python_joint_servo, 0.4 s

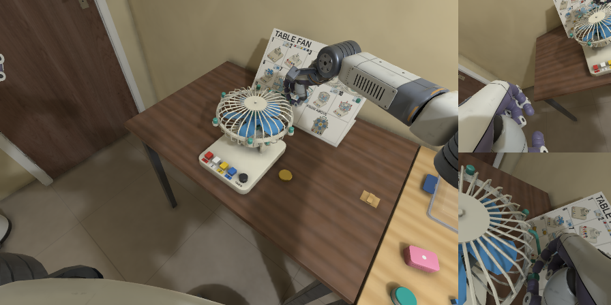R joints 85 10 -92 50 85 -48 4, 741 1 177, 1 0 -100, 80 60 1, 3, tips 17 33 106, 19 58 108, 7 44 64, -10 43 57, -21 42 52. L joints 101 114 -53 128 106 -94 17, 280 450 427, 0 0 -100, -100 0 0, 14, tips 17 -26 106, 17 -68 108, 6 -43 74, -10 -40 66, -21 -39 60. Torso joints 686. Base. Head 17 50. Camera 123 22 632, 61 18 -77, 29 -96 0
right.servo_j([1.490, 0.171, -1.598, 0.864, 1.490, -0.838, 0.073])
right.gripper.move(0.003)
right.move_thumb(0.017, 0.033, 0.106)
right.move_index(0.019, 0.058, 0.108)
right.move_middle(0.007, 0.044, 0.064)
right.move_ring(-0.010, 0.043, 0.057)
right.move_little(-0.021, 0.042, 0.052)
left.servo_j([1.763, 1.996, -0.922, 2.229, 1.855, -1.638, 0.301])
left.gripper.move(0.014)
left.move_thumb(0.017, -0.026, 0.106)
left.move_index(0.017, -0.068, 0.108)
left.move_middle(0.006, -0.043, 0.074)
left.move_ring(-0.010, -0.040, 0.066)
left.move_little(-0.021, -0.039, 0.060)
torso.move(0.686)
base.move(0.000, 0.000, 0.000)
head.move(0.293, 0.881)

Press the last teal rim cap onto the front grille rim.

right.servo_j([1.465, 0.161, -1.596, 0.841, 1.484, -0.822, 0.058])
right.gripper.move(0.000)
right.move_thumb(0.018, 0.043, 0.101)
right.move_index(0.020, 0.047, 0.101)
right.move_middle(0.007, 0.045, 0.063)
right.move_ring(-0.010, 0.043, 0.056)
right.move_little(-0.021, 0.042, 0.051)
left.servo_j([1.759, 1.991, -0.924, 2.226, 1.851, -1.636, 0.302])
left.gripper.move(0.015)
left.move_index(0.017, -0.067, 0.108)
left.move_ring(-0.010, -0.041, 0.065)
